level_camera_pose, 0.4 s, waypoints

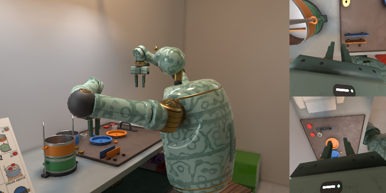R -29 154 1586, 1 100 0, 93 -1 -36, 36. L -224 322 1075, 0 100 0, 73 0 69, 22. Base. Camera 462, 0 14 99, 100 -1 0
R493539646501600500593499464036 L444581519500600500573500569022 B500500500

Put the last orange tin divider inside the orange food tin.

L452585525500600500597500523022
